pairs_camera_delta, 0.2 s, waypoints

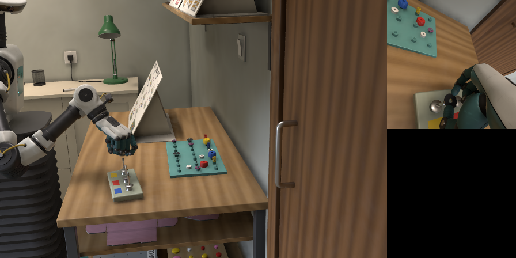R -229 89 1427, 4 95 30, 93 8 -37, 11, tips 18 29 107, 18 64 108, 7 45 64, -10 42 58, -22 41 53. Base. Camera 594, -3 -95 -30

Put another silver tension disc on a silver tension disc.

position x=+1 y=+0 z=+1 rotation rx=+0.2 ry=+0.0 rz=+0.1 grip=-11 thumb thumb_x=-1 thumb_y=+3 thumb_z=-2 index index_x=+1 index_y=-4 index_z=-2 middle middle_x=+0 middle_y=+0 middle_z=+0 ring ring_x=+0 ring_y=+0 ring_z=+0 little little_x=+1 little_y=-1 little_z=+1 | base forward=+0 left=+0 turn_left=+0.0
